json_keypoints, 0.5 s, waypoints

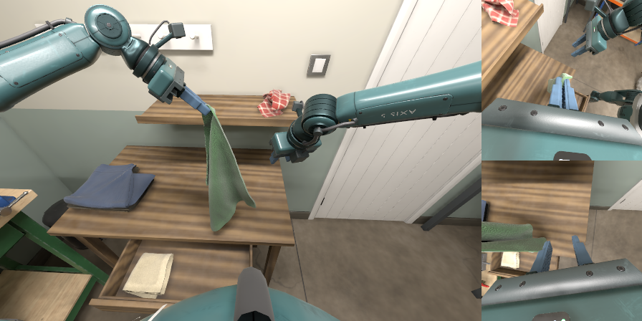R 528 -93 1100, 45 17 -88, 31 -95 -3, 40. L 521 114 1253, 18 -66 -73, -97 -26 -1, 3. Base. Head 3 40. Camera 114 4 1435, 76 4 -64, 5 -100 0
{"right": {"points": [474.0, -113.9, 1205.2, 518.5, -64.7, 1100.8, 536.7, -121.4, 1098.9]}, "left": {"points": [499.0, 193.0, 1340.8, 510.1, 111.4, 1252.9, 532.0, 117.3, 1253.1]}, "base": [0.0, 0.0, 0.000], "head": [0.052, 0.700]}

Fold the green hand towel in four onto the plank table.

{"right": {"points": [462.2, -133.6, 1158.2, 500.2, -64.9, 1062.7, 536.8, -111.9, 1062.0]}, "left": {"points": [511.7, 178.0, 1360.0, 515.4, 114.8, 1257.6, 535.0, 119.1, 1257.6]}}
